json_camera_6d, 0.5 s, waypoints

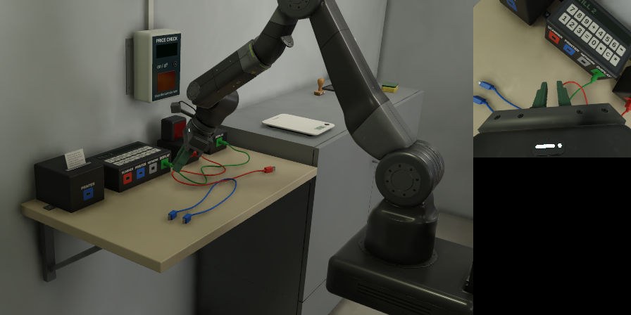R -160 20 1529, -53 77 36, -13 -50 86, 19. Camera 616, 5 -94 -33
{"arm": {"position": [-0.160, 0.020, 1.529], "rotation": [-0.836, -0.408, -0.367, -0.133, -0.498, 0.857], "gripper": 0.019}}

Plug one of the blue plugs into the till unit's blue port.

{"arm": {"position": [-0.150, 0.053, 1.446], "rotation": [-0.543, -0.213, -0.812, -0.610, -0.565, 0.556], "gripper": 0.019}}
